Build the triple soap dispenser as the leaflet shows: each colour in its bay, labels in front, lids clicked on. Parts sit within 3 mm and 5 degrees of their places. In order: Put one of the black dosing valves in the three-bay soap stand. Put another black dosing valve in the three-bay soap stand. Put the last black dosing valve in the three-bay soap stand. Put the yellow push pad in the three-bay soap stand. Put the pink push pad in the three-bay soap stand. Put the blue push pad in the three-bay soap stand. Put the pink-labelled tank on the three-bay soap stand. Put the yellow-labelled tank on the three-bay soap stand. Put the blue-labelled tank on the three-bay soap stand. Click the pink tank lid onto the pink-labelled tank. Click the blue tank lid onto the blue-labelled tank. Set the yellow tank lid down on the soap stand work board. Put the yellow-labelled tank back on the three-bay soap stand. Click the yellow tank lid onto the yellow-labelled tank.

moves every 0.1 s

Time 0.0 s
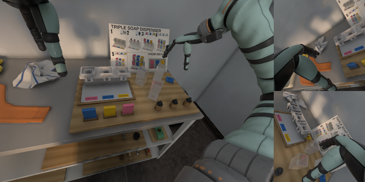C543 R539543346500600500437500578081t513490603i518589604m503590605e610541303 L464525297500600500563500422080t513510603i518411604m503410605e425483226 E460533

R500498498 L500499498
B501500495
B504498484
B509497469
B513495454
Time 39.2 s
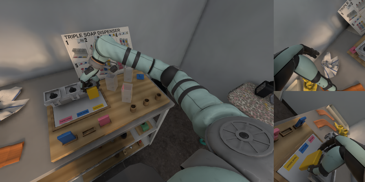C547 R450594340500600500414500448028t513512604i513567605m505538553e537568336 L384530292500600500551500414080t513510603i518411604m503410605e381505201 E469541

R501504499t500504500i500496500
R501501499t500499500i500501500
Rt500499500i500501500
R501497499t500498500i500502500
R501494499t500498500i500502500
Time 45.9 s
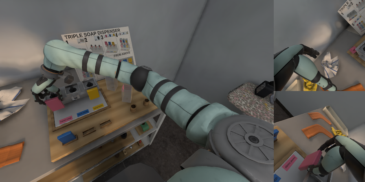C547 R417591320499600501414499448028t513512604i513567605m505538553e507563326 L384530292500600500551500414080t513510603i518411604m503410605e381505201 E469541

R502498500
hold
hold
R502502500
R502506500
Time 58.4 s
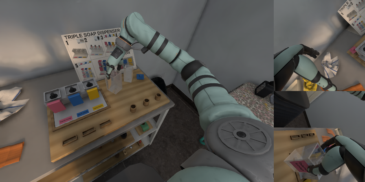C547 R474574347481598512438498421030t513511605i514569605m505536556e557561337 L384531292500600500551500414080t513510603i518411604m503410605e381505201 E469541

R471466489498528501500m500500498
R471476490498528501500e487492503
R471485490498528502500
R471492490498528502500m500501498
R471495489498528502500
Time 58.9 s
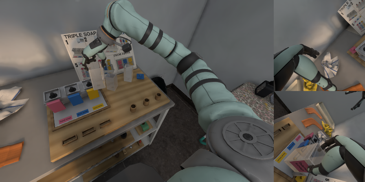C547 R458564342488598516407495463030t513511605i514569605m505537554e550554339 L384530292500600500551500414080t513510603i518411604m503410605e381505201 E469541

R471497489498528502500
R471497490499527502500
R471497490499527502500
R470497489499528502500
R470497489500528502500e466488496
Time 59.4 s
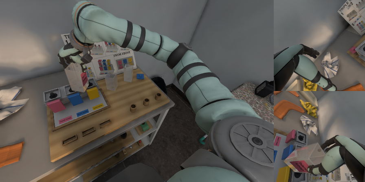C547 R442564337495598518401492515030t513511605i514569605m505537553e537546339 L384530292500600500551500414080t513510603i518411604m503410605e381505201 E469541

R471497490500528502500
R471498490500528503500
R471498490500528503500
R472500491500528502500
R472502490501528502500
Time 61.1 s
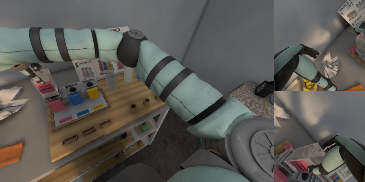C547 R415567329504598518450487586030t513511605i514569605m505537553e497533320 L384530292500600500551500414080t513510603i518411604m503410605e381505201 E469541

hold
R504503500499500502500
R505508499499500503500
R506506499
R506501499t503522496i501479497
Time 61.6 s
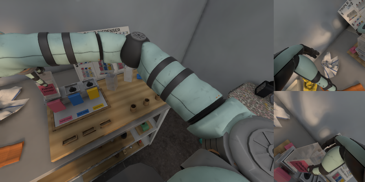C547 R416570328502599517451486586030t513511605i514569605m505537553e499535322 L384530292500600500551500414080t513510603i518411604m503410605e381505201 E469541

R503500499499500499500
R500501500499501497500
R495502501499500493500
R491502502498500490500
R493501500498500493500
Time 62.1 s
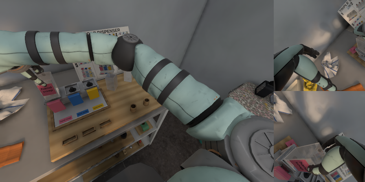C547 R414571329513598514450494587030t513511604i512570605m505537553e494535318 L384530292500600500551500414080t513510603i518411604m503410605e381505201 E469541

hold
hold
hold
R501498499
R502494498500500501500
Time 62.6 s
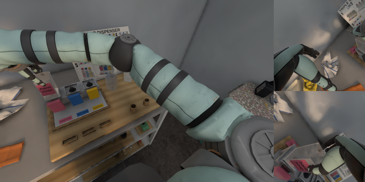C547 R413571329513598513450495586030t514511605i513570605m505537553e493535317 L384530292500600500551500414080t513510603i518411604m503410605e381505201 E469541

R506489497503499504500
R509487496506498507500
R508490497505499505500
Rt500521496i502478496
R502498499
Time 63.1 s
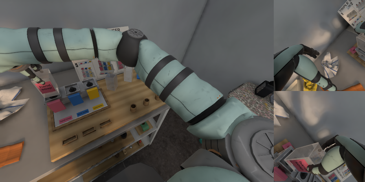C547 R415567328507598520449486585030t515511605i513570605m505537553e497533320 L384530292500600500551500414080t513510603i518411604m503410605e381505201 E469541

hold
R501499499499500501500
R502501500498498502500
R503503501498497503500
R503504501498498503500
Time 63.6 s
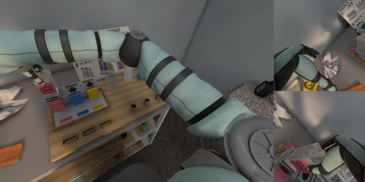C547 R415568328504598518448487584030t514511605i513570605m505537553e499534322 L384530292500600500551500414080t513510603i518411604m503410605e381505201 E469541

R502504500
R503503498
R504501498
R503500499500500499500
R501501500499500497500
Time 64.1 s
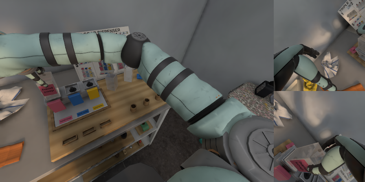C547 R416570328504599517447488584030t514511605i513570605m505537553e499535323 L384530292500600500551500414080t513510603i518411604m503410605e381505201 E469541

R495502501498500493500t499521496
R491502502498500490500
R494501500498500493500
R499499499
hold
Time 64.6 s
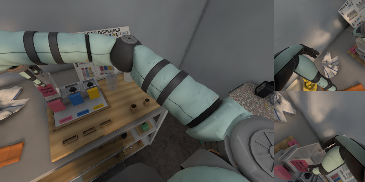C547 R413572329514598514446496584030t513511605i512570605m505537553e494535318 L384530292500600500551500414080t513510603i518411604m503410605e381505201 E469541

hold
hold
hold
R496499500499500496500
R493500501499500493500t500516497i502483498
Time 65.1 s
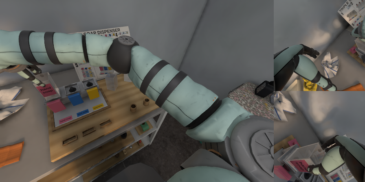C547 R412572329518598513446499584030t513511604i513570605m505537553e492535316 L384530292500600500551500414080t513510603i518411604m503410605e381505201 E469541

R496500500499500495500t500505500i501494500
R500500500t501500500i500501500
R503499500t501499500i500501500
R503497500t501499500i500502500
R502494500t500498500i500502500
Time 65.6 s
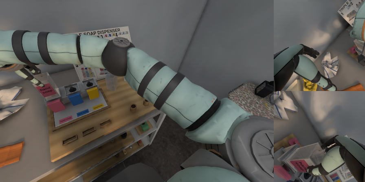C547 R411572329521597512446501584034t514509605i513572605m505537553e489536313 L384530292500600500551500414080t513510603i518411604m503410605e381505201 E469541

R501491499t500493500i500506500m500500501
R502482499t499493500m500499505
R503477500t499495500i500502500m500500505
R510483506500502500500t499499500m500500505
R518493513500504501500m500500505
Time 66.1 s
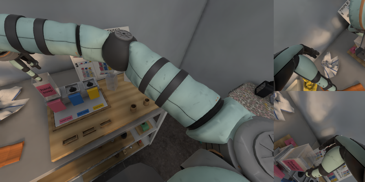C547 R413565331521597512447501585042t513502605i513576605m505537558e491532314 L384530292500600500551500414080t513510603i518411604m503410605e381505202 E469541

R526501520499506502500
R532504526498508502500m500500503
R537508529498510503500
R539511530498510503500
R539513530499510503500m500500501
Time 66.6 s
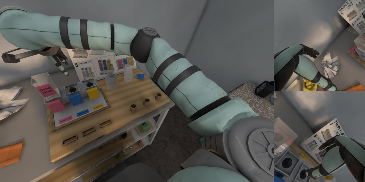C547 R431569346516598506462501593041t512503605i513576605m505537562e506533327 L384530292500600500551500414080t513510603i518411604m503410605e381505201 E469541

R539513530499510503500
R539513531498511502500
R539513531499511502500
R539513530499510503500
R539513531499510503500
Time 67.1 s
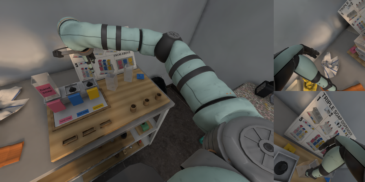C547 R452578363511599501481501598041t512503605i513576605m505537563e525538336 L384530292500600500551500414080t513510603i518411604m503410605e381505201 E469541

R539513531500510503500
R539513530500510503500
R538513530500510503500
R538513530500510503500
R539513530500510503500
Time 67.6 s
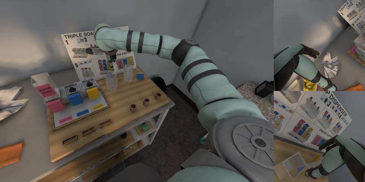C547 R472586380505600499500501600041t512503605i513576605m505537563e542543339 L384530292500600500551500414080t513510603i518411604m503410605e381505201 E469541

R538513530500510503500
R536512528501510503500
R533511525501509503500
R525508519501507502500
R517505513500505501500
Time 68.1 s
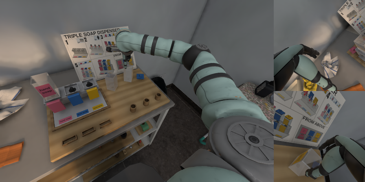C547 R489592394500600499516501599041t512503605i513576605m505537563e553547339 L384530292500600500551500414080t513510603i518411604m503410605e380505201 E469541

R509501506500502501500
R503499501
hold
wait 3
R500498498
hold
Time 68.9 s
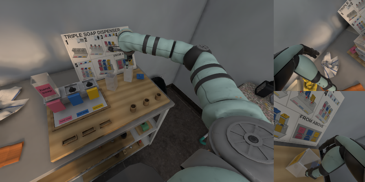C547 R490593395499600499517501599041t512503605i513576605m505537563e554547339 L384530292500600500551500414080t513510603i518411604m503410605e381505201 E469541

hold
hold
R501506499501500500500
R501514499
R501518499
R501517499500501500500t500501500i500498500
